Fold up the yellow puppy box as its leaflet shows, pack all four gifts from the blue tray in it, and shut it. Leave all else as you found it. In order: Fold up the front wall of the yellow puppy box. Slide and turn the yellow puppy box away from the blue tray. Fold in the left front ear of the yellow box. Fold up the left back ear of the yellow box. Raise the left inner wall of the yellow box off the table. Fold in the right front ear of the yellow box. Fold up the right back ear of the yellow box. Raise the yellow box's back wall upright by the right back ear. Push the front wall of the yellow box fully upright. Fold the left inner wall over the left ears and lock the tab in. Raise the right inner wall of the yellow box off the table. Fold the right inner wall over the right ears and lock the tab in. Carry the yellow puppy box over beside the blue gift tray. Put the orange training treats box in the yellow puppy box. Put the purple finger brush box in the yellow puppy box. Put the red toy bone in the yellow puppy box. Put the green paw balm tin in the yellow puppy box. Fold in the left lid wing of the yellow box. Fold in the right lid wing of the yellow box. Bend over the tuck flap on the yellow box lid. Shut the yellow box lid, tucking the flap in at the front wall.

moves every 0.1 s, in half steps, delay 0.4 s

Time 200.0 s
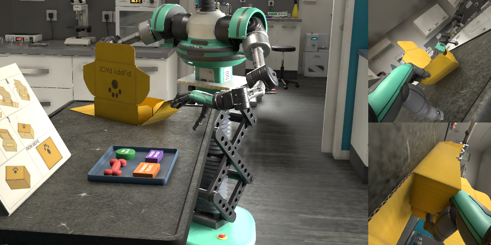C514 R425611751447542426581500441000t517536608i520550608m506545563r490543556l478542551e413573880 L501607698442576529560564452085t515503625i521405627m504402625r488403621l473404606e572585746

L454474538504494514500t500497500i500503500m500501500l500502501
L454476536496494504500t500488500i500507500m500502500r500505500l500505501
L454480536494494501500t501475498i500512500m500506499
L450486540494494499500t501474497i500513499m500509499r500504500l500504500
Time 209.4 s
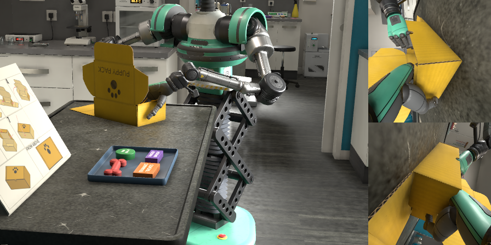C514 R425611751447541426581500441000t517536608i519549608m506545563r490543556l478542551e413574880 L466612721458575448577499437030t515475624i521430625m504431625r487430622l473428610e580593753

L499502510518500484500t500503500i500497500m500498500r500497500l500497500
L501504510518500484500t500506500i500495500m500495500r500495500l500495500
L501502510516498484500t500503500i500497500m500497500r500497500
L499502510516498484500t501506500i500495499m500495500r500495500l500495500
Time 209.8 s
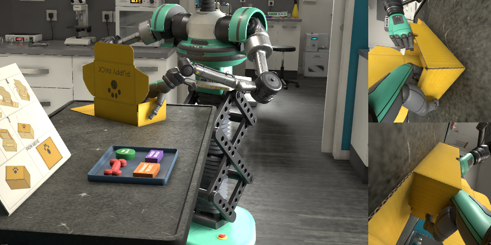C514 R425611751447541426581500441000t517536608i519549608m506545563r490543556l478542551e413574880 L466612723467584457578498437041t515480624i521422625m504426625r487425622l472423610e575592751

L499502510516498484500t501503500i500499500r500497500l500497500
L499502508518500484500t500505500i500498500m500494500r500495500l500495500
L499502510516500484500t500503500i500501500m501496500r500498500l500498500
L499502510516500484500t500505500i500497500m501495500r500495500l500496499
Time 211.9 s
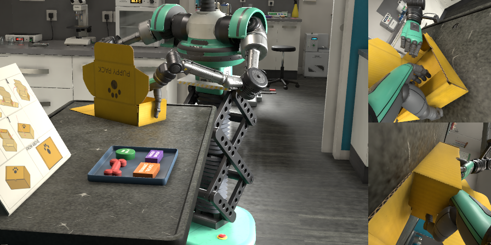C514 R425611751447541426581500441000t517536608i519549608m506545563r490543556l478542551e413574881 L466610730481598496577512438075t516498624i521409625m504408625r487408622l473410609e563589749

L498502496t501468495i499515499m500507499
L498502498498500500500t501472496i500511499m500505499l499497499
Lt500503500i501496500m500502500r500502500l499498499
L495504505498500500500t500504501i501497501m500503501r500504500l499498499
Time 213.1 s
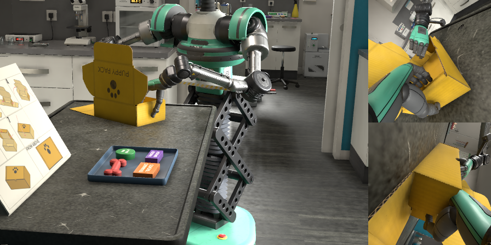C514 R424611751446541426581500441000t517536608i519550608m506545563r490543556l478542551e413574881 L467610727473596495577518438045t515483624i521425625m504421625r487423622l473420609e566590750

L491514509494500468500t504474491i500507499m500506500
L491514509497500474500
L491514509498502484500t504482495i500500501m500499501
L493516507t504483495
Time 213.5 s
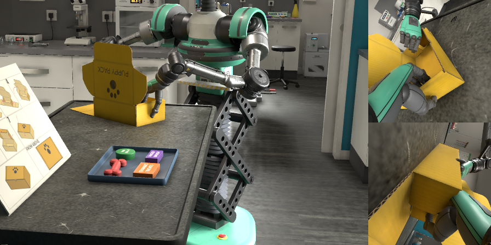C514 R425611751446541426581500441000t517536608i519550608m506545563r490543556l478542551e413574881 L469612726491599487578499438017t514470622i520442622m504434622r487428622l472426609e562586747

L495516507t504484495i500499500m500498500
L496514504t505476491i500504498m500501500
L498510504t505474489i500506497m500502499
Lt505470488i500511497m500507499r500502500l500502500
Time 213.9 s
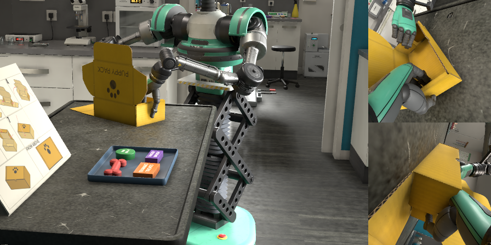C514 R424611751446541426581500441000t517536608i519550608m506545563r490543556l478542551e413574881 L469613725503599485578488438015t513469622i520443623m504435623r487433622l472431609e557583746

L495508507i500510497m500507499r500506500l500506500
L493506507504500502500i499511496m500506499r500507500l500507500
L496506504507500505500
L500504502511502511500
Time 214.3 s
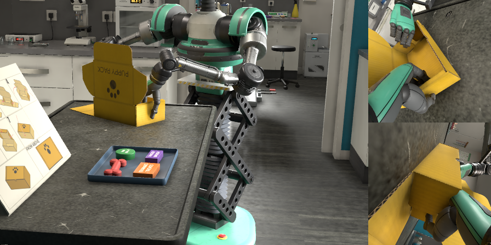C514 R425611751446541426581500441000t517536608i519550608m506545563r490543556l478542551e413574881 L470614725503599485578488438008t513464621i521445622m504437623r487433622l472431609e558583746

L502500500516502518500t506474488
L502502500510502519500t506472487i500515494m500504499r500503500l500503500
L498508504496500515500t506473488i500517493
L497510506487500508500t506473488i501518492m500506498r501506498
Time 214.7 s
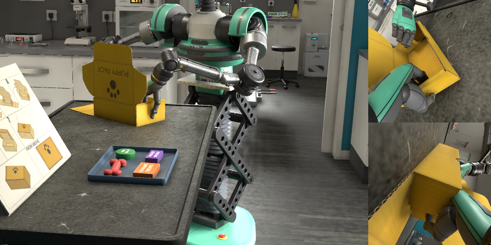C514 R424611751446541426581500441000t517536608i519550608m506545563r490543556l478542551e413574881 L470613725499599488578493438004t513463621i519445623m504442622r487440622l472438609e560584746

L497510506490500503500r501506498
hold
Lt506472487
L498510504
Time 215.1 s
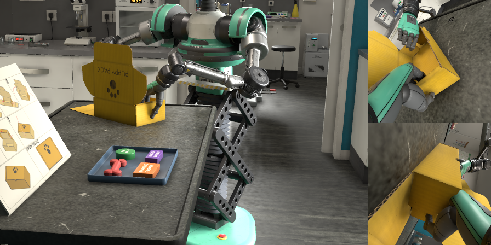C514 R424611751446541426581500441000t517536608i519550608m506545563r490543556l478542551e413574881 L470613725490599489578501438004t512462621i517444623m504442623r487441622l472441609e563586747

L498510504498502500500t504478491i497513495m500503499r500503499
R498516498495498505500t503520486i504483486r500501500 L496508500487502510500t501492498i498504499m500501500r500501500
R498518498496498502500t503519487i504484487 L491508495476502519500t500501500i500499500m500499500r500499500l500499500
Rt503518488i504485487 L489506489469502524500
Ri504486488 L486504486467504526500
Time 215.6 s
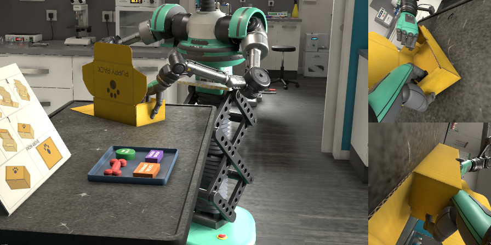C514 R424611751446541426581500441000t517536608i519550608m506545563r490543556l478542551e413574881 L470613724488598486578500438004t514463622i524445623m504443623r488443622l472441609e565587747

R498516498t503517489 L486498486467504528500
R498516498 L486496486467504528500
Ri503486489 L488494487467502528500t499497499
L489492489469500528500t500502501i498498500m500496502r500497500l500497500
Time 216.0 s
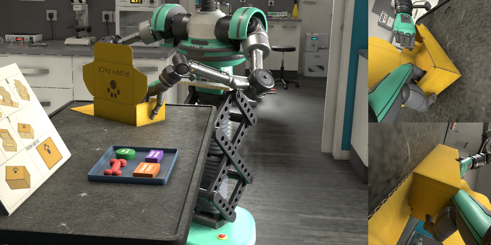C514 R425611751447542426581499441000t517536608i519550608m506545563r490543556l478542551e413573880 L468613723476593470577500437008t515466623i524443624m504442623r488442622l472440609e571590750

L491490489469500528500t500498500i497499500m500497502r500502500l500501500
L491490489469500526500t501492498i497503499m500500501
L495494493480500516500t501487496i499507498m500503499
Lt500489497m500502499
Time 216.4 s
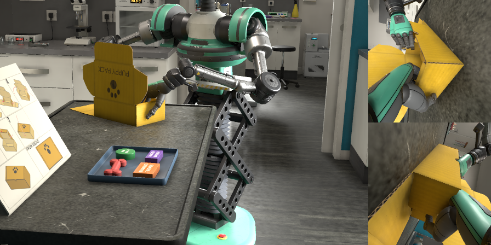C514 R425611751447542426581499442000t517536608i519550608m506545563r490543556l478542551e413573880 L466612720461580454576500435009t515466623i524443624m504442623r488442622l472440609e576593752

Lt499492498i500504499r500504498l500501500
L496502498t499492498i499504499m500501500
Rt502516490i503487489 Lt500484494i499508498m500503499r501505498
Lt500481493i499509497
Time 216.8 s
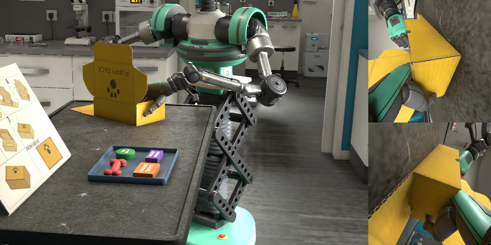C514 R425611751447542426581499442000t517536608i520550608m506545563r490543556l478542551e413573880 L464609718449561440577501436007t516464623i521443624m504441624r488443622l472441609e582596756

L496504498t500480492i500510497m500504499l500501500
L496508498i500510496l500502500
L496514498t500480492m500504499r500505498
L496520498
L496524500
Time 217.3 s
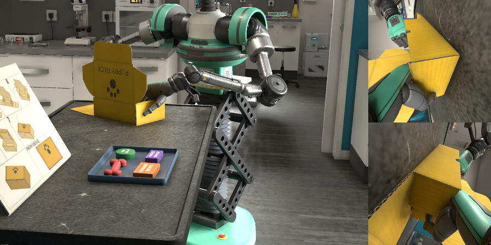C514 R425611751447542426581499442000t517536608i519550608m506545563r490543556l478542551e413573880 L464609718449561440577501436005t516463623i521444624m504443624r488443622l472442609e582596756

L498530498
L498532498i499509497
L496530498502502496500t504479491r501503499
L496528498
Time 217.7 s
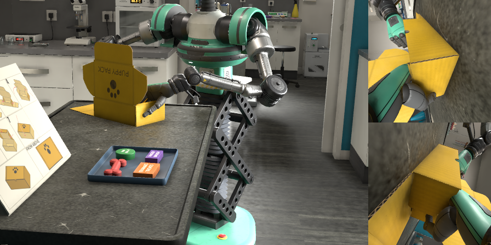C514 R425611751447542426581499441000t517536608i519550608m506545563r490543556l478542551e413573880 L464610718448560439577501436004t515463623i522445624m504444624r487444622l472444609e583596757

hold
hold
L496532498
L496536498
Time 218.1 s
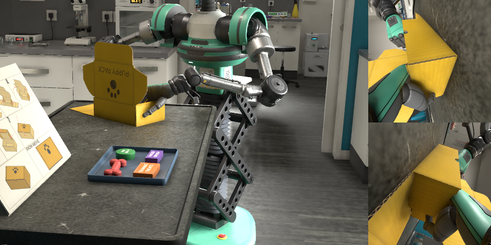C514 R425611751447542426581499441000t517536608i519550608m506545563r490543556l478542551e413573880 L464611718448560439576501436004t513463623i521445624m504444624r488444622l472444609e583596757

hold
hold
hold
L496518496t502489497i499505498m500502499r500502499
L496502496t501500500i500501500m500501500r500501500
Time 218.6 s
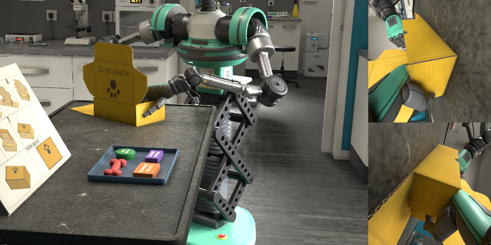C514 R424611751447542427581499441000t517536608i519549608m506545563r490543556l478542551e413573880 L464611718448560439577501436004t513463623i521445624m504444624r488444622l472444609e583596757

L496494496t500501500i500499500m500499500r500499500l500499500
R498514496496500504500 L496490496t500501500i500498500m500498500r500498500l500498500
R498514498 L498490496m500498500l500498500
hold
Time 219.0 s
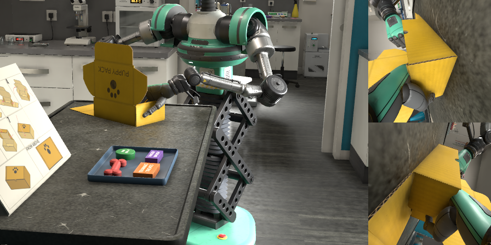C514 R425611751447543426581499441000t517536608i519550608m506545563r490543556l478542551e413573880 L464611718449562440576500435006t513465623i521444625m504444624r488444622l472444609e582596756

Lt499499499i500501499r500499500l500499500
hold
Li500502499
R498514498496500502500 Li500503499
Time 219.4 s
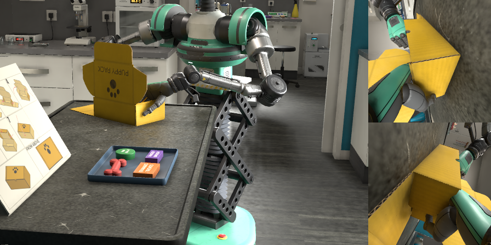C514 R424611751447543427581500441000t517536607i519550608m506545563r490543556l478542551e413573880 L464609718449561440576500435011t513467623i521441625m504441624r488442622l472442609e582596756

hold
Lt502500501i500499500m500499501r500501500l501499500
Lt503495499i500502499m501500500r500503500l501501500
Lt503490498i499505499m501502500
L502502498t501492498m500502499
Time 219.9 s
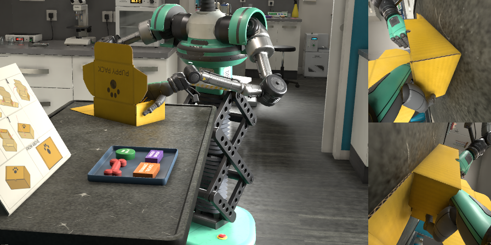C514 R425611751447543427581499441000t517536607i519550608m506545563r490543556l478542551e413573880 L464609718449561440576500435011t513467623i521441625m504441624r488441622l472441609e582595756

Lt500494498i500504499m500502499r500502499l500501500
Lt500497500i500502500m500501500l500502500
Lt499500500i500501500
Lt499501500i500499500r500501500
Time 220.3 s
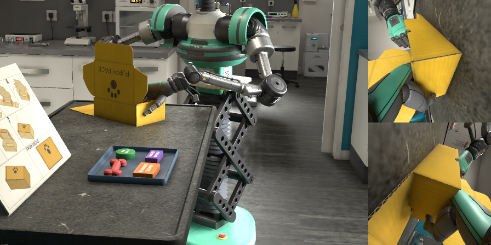C514 R425611751447543427581499441000t517536607i519550608m506545563r490543556l478542551e413573880 L464609718449561440576500435008t515464623i521442625m504442625r488443622l473442609e582595756

Lt499501500
Lt500501500m500499500
hold
hold
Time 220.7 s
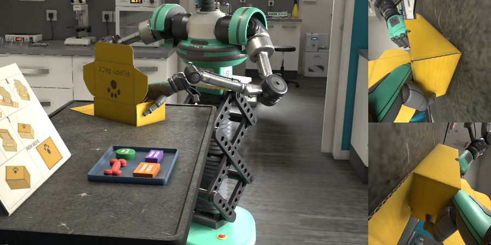C514 R425611751447543427581499441000t517536607i519550608m506545563r490543556l478542551e413573880 L464609718449561440576500435009t514466623i521441625m504442625r487443622l473444609e583595756

Lt501501500
L498502498i500499500r500500499l500498500
L496502500t501504501i500497501m500496501r500495500l500493500
R498512498498500502500 Lt500506501i500494500m500493500r500490500l499490500
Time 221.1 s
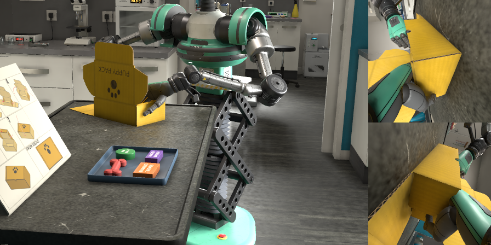C514 R425611751447543427581499441000t517536607i519550608m506545563r490543556l478542551e413573880 L464609718449561440576500435012t514467623i521440625m504441625r487443622l473444609e583595756

Li500495500m500493500r500491500l500493500
R498512498498498502500 Lt500503500i500496500r500494500l500493500
Li500498500
R498512498498500502500
hold
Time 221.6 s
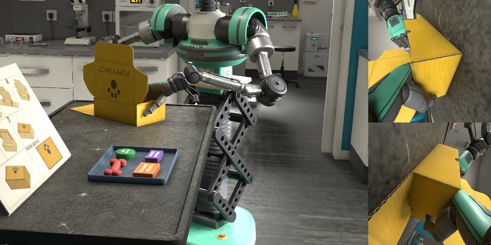C514 R425611751447544427581499441000t517536607i519550608m506545563r490543556l478542551e412573880 L464609718449561440576500435021t515472624i521435625m504436625r487436622l472436609e582596756

hold
hold
R498510498500500500500t503521486i504483485 Li500501500
R498508498502500500500t504522485i505482484
